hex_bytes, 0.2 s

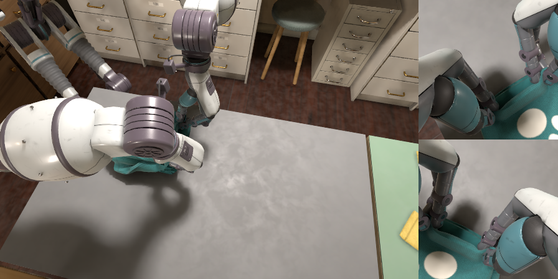R -100 602 299, -47 83 30, 83 53 -15, 0, tips 18 51 152, 32 65 156, 6 73 152. L -72 601 408, -57 82 -1, -77 -53 36, 0, tips 18 -51 152, 31 -66 156, 6 -73 152. Base. Camera 694, 0 87 50, 100 0 0

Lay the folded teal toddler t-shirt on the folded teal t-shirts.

80182B80084380880FFFF8008008008008008008008008008027D97FF7B88107EFFFF800800800800800800800800800800800800
